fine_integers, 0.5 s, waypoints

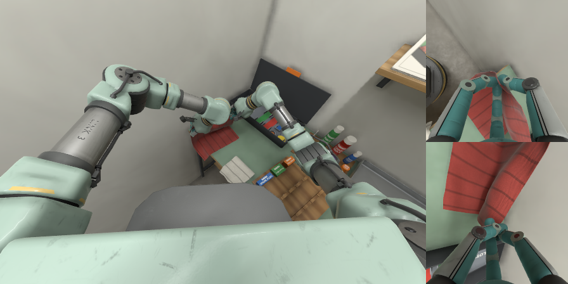R 627 -122 933, 33 47 -82, 83 26 49, 16, tips 0 13 138, -20 6 135, -1 -14 141. L 550 66 927, 33 47 -82, 72 44 54, 0, tips 0 10 144, 3 -4 142, -7 -4 143. Base. Head -3 56. Camera 98 -5 1492, 55 -3 -83, -5 -100 0
62681,-12223,93336,16458,24829,9383,1642,0,1334,13847,-2023,623,13513,-102,-1408,14066,55044,6572,92732,13512,25951,9109,0,0,1047,14426,323,-396,14205,-704,-390,14307,0,0,0,-534,9790

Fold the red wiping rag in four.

65179,-10997,93697,16463,24825,9391,4143,0,2318,12984,-2582,-1526,12062,2838,-1582,11699,58043,8085,93147,13507,25937,9126,2003,0,-1083,13026,-1848,1053,12142,1779,1003,12226,-9,-4,-2,-527,9790
